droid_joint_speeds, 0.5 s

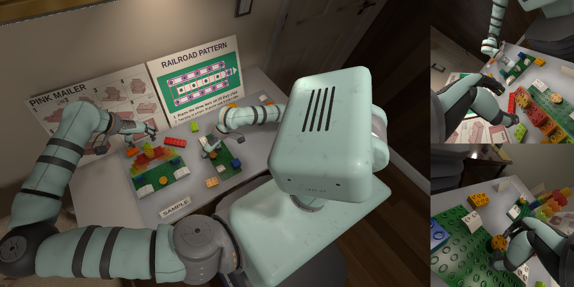R joints 56 31 -56 110 93 -86 12, 368 21 37, -2 -10 -99, -2 99 -10, 16, tips 15 19 91, 14 58 92, 5 38 53. L joints 73 83 -57 104 152 -85 -33, 443 248 217, 0 0 -100, 2 100 0, 53, tips 12 -6 104, 18 -72 105, 4 -72 105. Torso joints 252. Base. Camera 35 232 798, 42 -28 -86, -50 -86 4

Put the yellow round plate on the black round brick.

[-0.02, -0.01, -0.01, -0.02, -0.03, 0.02, -0.03, 0.99, 0.000, 0.000, 0.000, 0.000, 0.000, 0.000, 0.000, 0.000, 0.000, 0.00, 0.00, 0.00, 0.00, 0.00, 0.00, 0.00, 0.34, 0.000, 0.000, 0.000, 0.000, 0.000, 0.000, 0.000, 0.000, 0.000, 0.000, 0.000, 0.000, 0.000]
